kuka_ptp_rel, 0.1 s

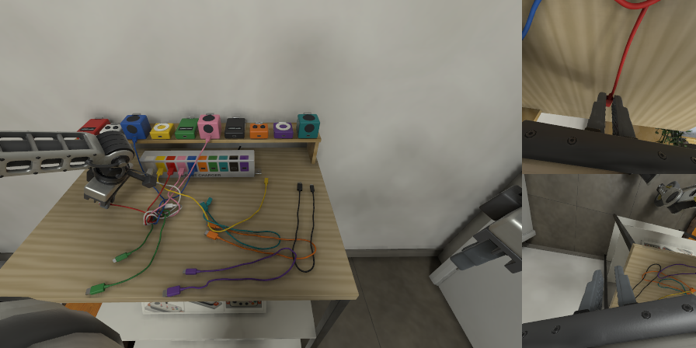R joints 84 54 -79 122 88 -88 16, 392 -167 194, 11 14 -98, -78 63 0, 19. L joints 54 86 -82 98 -123 80 -51, 310 575 41, -14 48 -87, -96 -29 0, 11. Torso joints 463. Base. Head 25 42. Camera 116 35 503, 67 31 -67, 42 -91 0

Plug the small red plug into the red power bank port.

R: PTP_REL {A1 0.01, A2 0.02, A3 0.01, A4 0.05, A5 0.00, A6 0.00, A7 0.03}
L: PTP_REL {A1 -0.74, A2 2.43, A3 -0.21, A4 0.32, A5 1.59, A6 -0.63, A7 1.63}
L: GRIP(0.0)
